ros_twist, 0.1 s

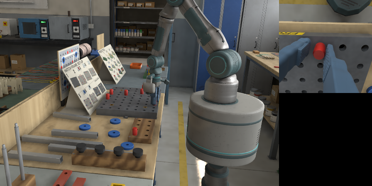R 422 -126 60, 0 0 -100, -4 100 0, 31. Base. Camera -126 1266 598, 40 -86 -31, -90 -43 2

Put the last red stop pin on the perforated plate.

twist: {linear: {x: 0.002, y: 0.013, z: 0.016}, angular: {x: 0.00, y: 0.00, z: 0.00}}
gripper: {position: 0.037}
cmd_vel: {linear: {x: 0.000, y: 0.000}, angular: {z: 0.00}}
